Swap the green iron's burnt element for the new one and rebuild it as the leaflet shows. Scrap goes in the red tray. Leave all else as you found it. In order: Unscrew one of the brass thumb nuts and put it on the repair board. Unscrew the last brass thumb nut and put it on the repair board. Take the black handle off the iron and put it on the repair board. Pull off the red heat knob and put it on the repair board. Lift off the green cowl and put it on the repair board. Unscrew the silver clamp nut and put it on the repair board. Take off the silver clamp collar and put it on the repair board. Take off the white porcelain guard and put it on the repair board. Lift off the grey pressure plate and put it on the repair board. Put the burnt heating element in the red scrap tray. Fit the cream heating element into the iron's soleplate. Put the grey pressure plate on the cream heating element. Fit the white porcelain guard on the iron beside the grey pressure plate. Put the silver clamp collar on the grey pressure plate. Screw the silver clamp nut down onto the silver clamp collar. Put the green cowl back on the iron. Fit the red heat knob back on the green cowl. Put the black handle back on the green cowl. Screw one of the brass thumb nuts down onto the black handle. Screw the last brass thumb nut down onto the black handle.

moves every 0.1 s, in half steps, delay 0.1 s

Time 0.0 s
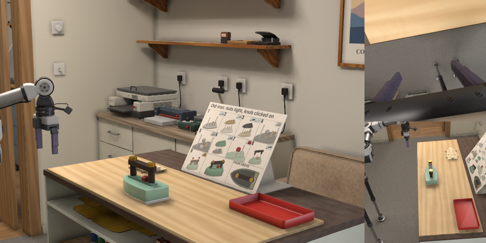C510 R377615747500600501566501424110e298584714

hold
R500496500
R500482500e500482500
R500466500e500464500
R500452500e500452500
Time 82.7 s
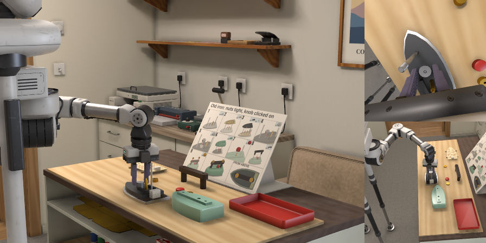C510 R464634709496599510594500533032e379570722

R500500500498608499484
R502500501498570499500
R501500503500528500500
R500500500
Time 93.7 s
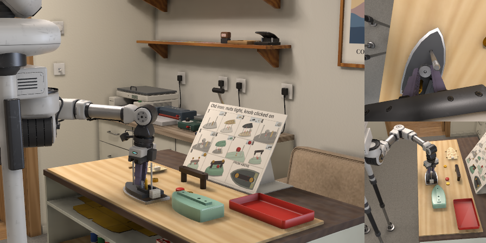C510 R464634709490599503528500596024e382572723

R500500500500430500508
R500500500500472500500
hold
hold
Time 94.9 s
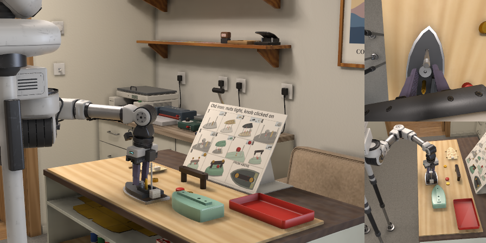C510 R464634709492599507565500576032e382572723

R500500500498616499500
R502500501498616499500
R502500501498616499500
R500500500501610498484e474502492
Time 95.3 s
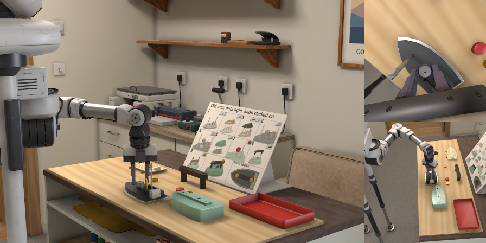C510 R465634709499599510600500503032e378570722

R500500500501570498500
R500500500500528500500
hold
hold
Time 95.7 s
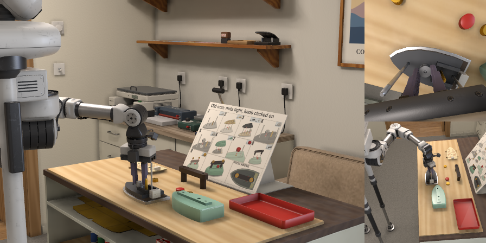C510 R464634709504599510592500462024e374570721

hold
R500500500500492500492
R500500500500454500500
R500500500500410500500e523504505
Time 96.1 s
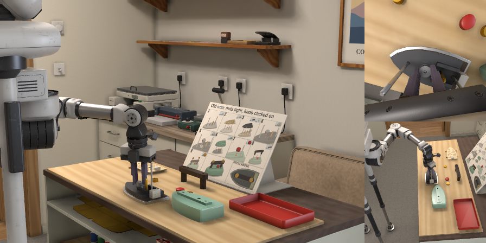C510 R464634709504599510594500467023e375570721

R500500500500388500500
R500500500499384502500
R501500498499384502500e520508506
R501500498500384500500
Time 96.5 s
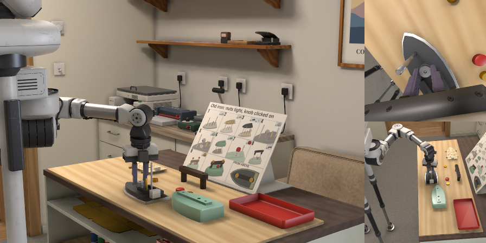C510 R464634709495599509590500543023e379571722

R501500498502384501500
R501500498502384501500e512510503
R501500498500382500500
R501500498500390500510
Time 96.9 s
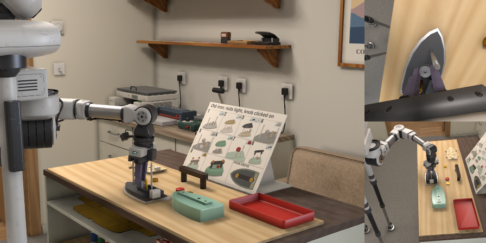C510 R464634709490599503528500596023e382572723

R503500499500430500509
hold
R503500499498496499500
hold
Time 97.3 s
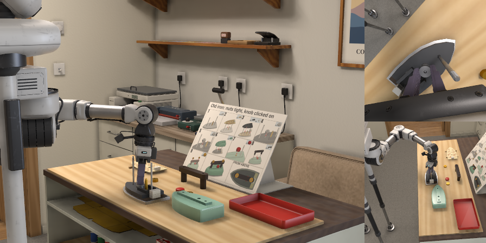C510 R464634709489599499487500599029e382573723

R500500500
R499500502500508500500
R499500502501546498500
R500500500501590498500
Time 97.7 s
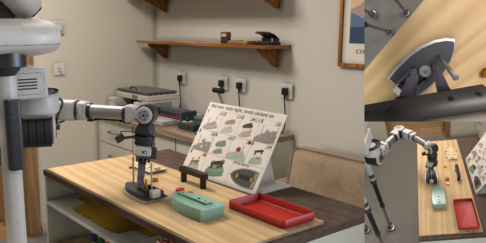C510 R464634709489599499491501600032e382574723

R500500500500612500500
R500500500500616500500
R500500500500616500500e487498498
R499500502500616500500
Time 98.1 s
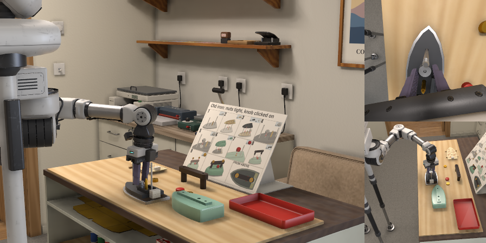C510 R465634709492599507565500576032e382571723

R500500500500616500500
R500500500500616500500
R500500500498616499500
R500500500498610499484
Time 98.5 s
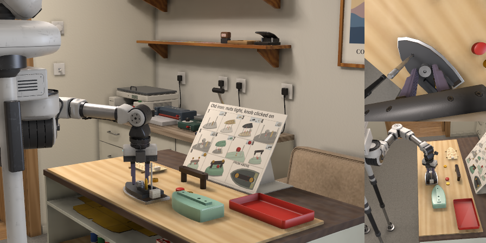C510 R464634709499599511600500503032e378571722

R500500500501570498500
R500500500500528500500
hold
R500500500500500500500
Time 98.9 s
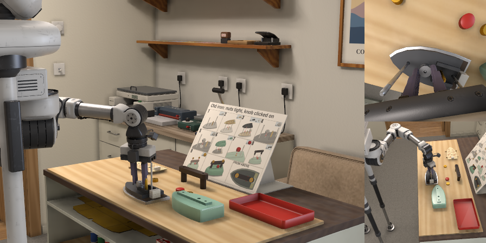C510 R464634709504599509592500462025e375570721

hold
hold
hold
R500500500500454500500
R500500500500406500500e520504506
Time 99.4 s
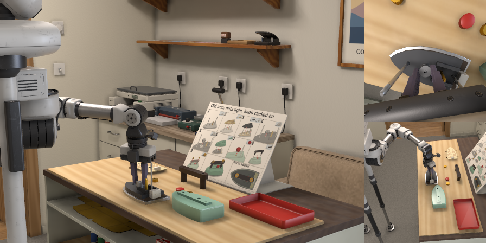C510 R464634709504599510593500464025e374570721

R500500500499384502500
R500500500499384502500e524508507
R500500500500384500500
R500500500502384501500
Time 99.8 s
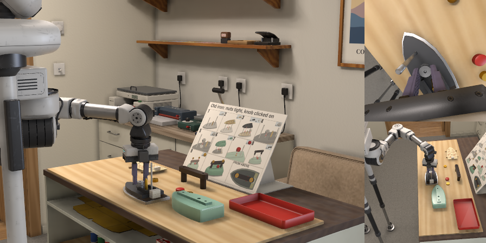C510 R464634709496599509590500544025e379571722

R500500500501384503500e516512506
R500500500499384502500
R500500500500384500500
R500500500500390500510
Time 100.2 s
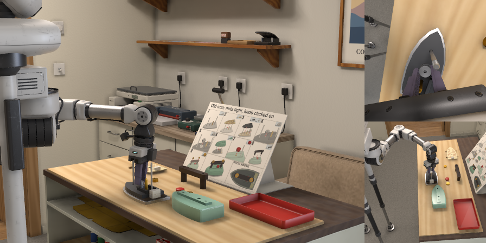C510 R464634709490599503528500596025e382573723

R500500500500430500508
R500500500500472500500
hold
R500500500500508500500
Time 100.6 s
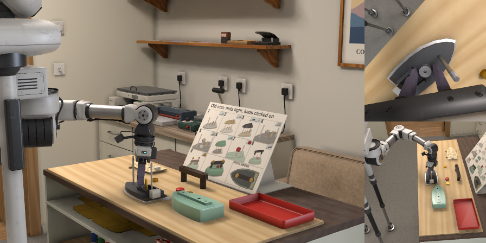C510 R464634709490599498486500599033e382574723

R500500500500548500500
R500500500500590500500
R500500500501612498500
R500500500501616498500e494500498
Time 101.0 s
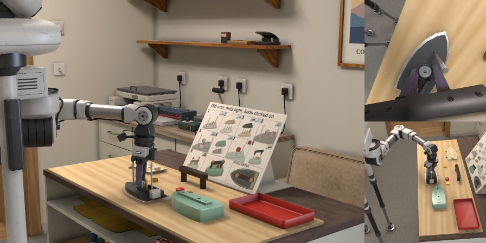C510 R464634709490599503528500596033e382573723

R500500500500616500500
R502500501500616500500
R500500500500616500500
R500500500500616500500
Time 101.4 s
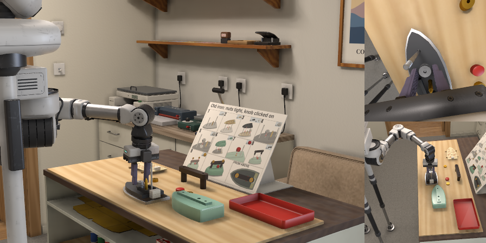C510 R465634709496599510590500543033e380572722

R500500500498616499500
R500500500498610499484e471502493
R500500500500570500500
R500500500500528500500
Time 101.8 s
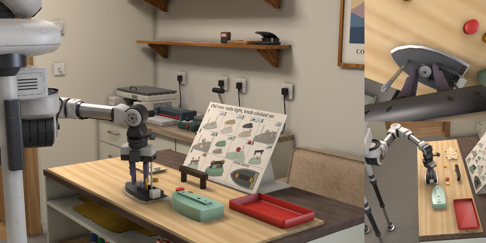C510 R464634709504599510594500466031e375571721

hold
R500500500500492500500
R500500500500452500500
R500500500500410500490
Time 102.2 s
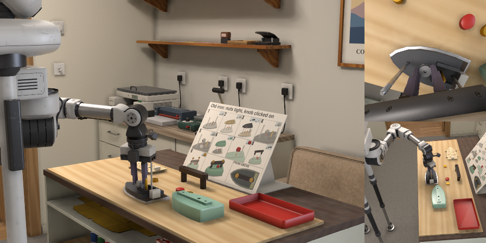C510 R464634709504599510594500467025e375571721

R500500500499388502500e524504507
R500500500499384502500
R500500500501384503500e524512507
R500500500502384501500
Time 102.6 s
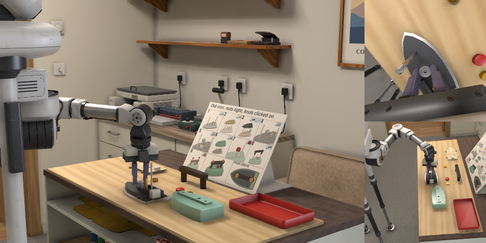C510 R464634709496600509590500544024e379571722

R500500500502384501500
R500500500500384500500
R500500500500384500500
R500500500500390500510e503512499
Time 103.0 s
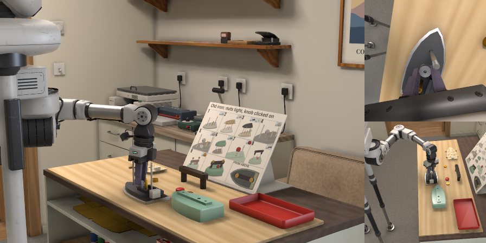C510 R464634709490599503528500596024e382573723

R500500500500430500508
R500500500500472500500
hold
R500500500500508500500
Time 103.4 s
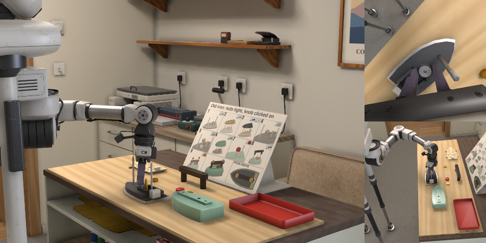C510 R464634709490599499486500599032e382574723

R500500500500548500500
R500500500500590500500
R500500500500612500500
R500500500500616500500
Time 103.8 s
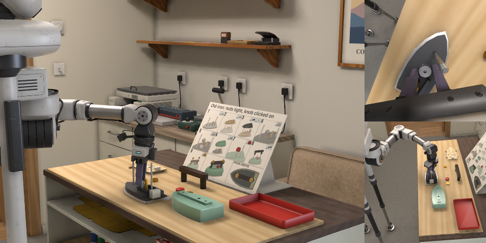C510 R464634709490599503528500596032e382573723

R500500500500616500500
R500500500500616500500
R500500500498616499500e479502496
R500500500498616499500
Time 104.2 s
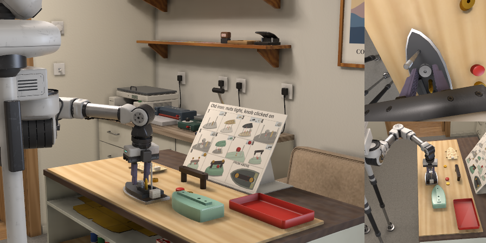C510 R464634709495599510590500543032e380571722

R500500500498616499500
R502500501501608498484
R502500501501570498500
R500500500500528500500
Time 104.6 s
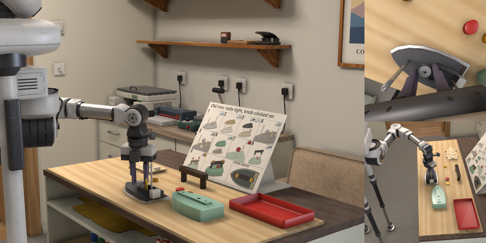C510 R465634709504599510594500467032e375571721

hold
hold
hold
R500500500500492500492
R500500500500454500500
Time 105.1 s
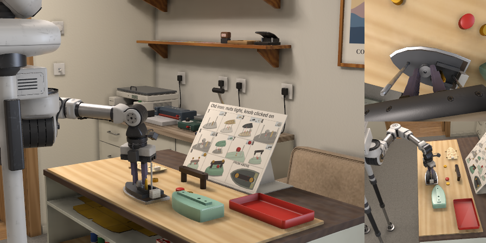C510 R464634709504599510593500462023e374571721

R500500500500412500500e520508506
R500500500499388502500
R500500500499384502500
R500500500499384502500
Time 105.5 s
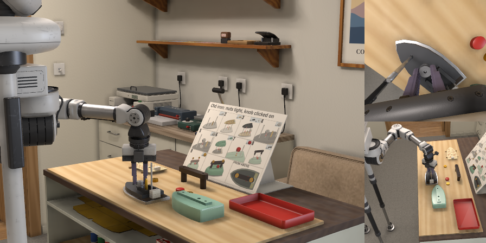C510 R464634709499599510599500513023e378572722

R501500498502384501500
R501500498502382501500
R501500498500382500500e513514502
R501500498500384500500
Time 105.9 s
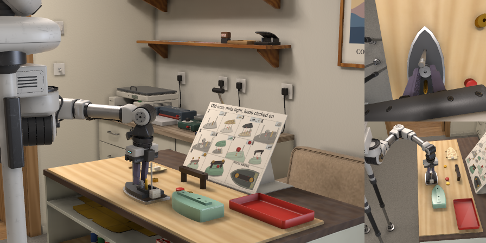C510 R464634709491599506556500583023e382572723

R501500498500392500510
R501500498500430500509
R502500501500472500500
hold
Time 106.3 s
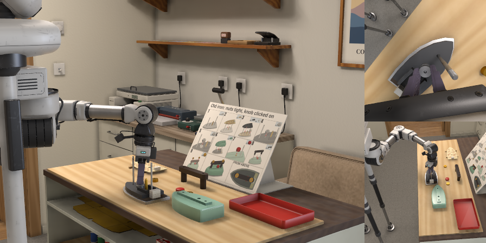C510 R464634709490599499488500599023e382574723

hold
R500500500
R498500499500508500500
R498500499500544500500
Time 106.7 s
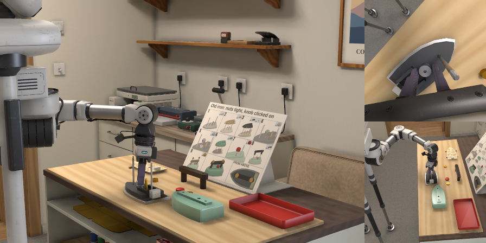C510 R465634709490599499486500599032e382574723

R500500500500584500500
R502500501500604500500
R500500500498608499500e493500500
R500500500498610499500
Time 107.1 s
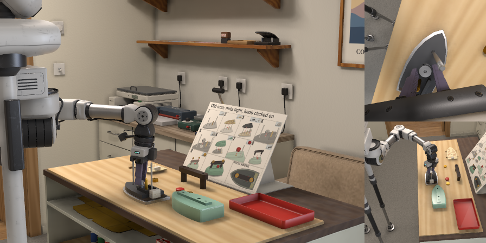C510 R464634709490599504535500594032e382573723

R500500500500610500500
R500500500501608498500
R500500500500602500484
R500500500500566500500
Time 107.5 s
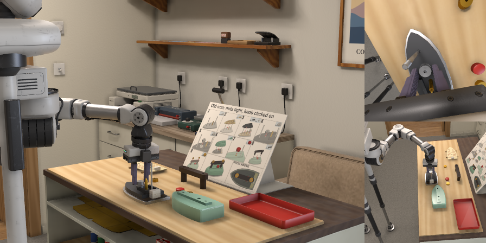C510 R465634709496599510591500541032e380572722

hold
hold
R500500500500500500500
hold
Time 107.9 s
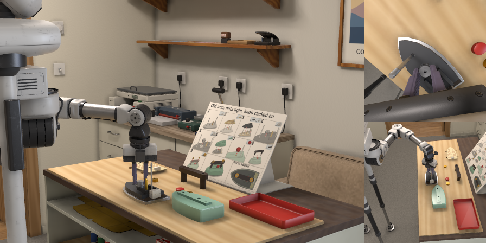C510 R464634709498599511599500513023e378571722

R500500500500500500492
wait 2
R500500500500452500500e511508502
R500500500500404500500
R500500500500380500500
R500500500500378500500
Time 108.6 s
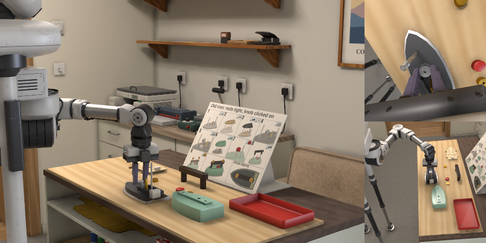C510 R464634709494599509584500554023e380572722

R500500500500378500500e512512503
R500500500499380502500
R500500500500380500500
R500498500500386500500e494514498
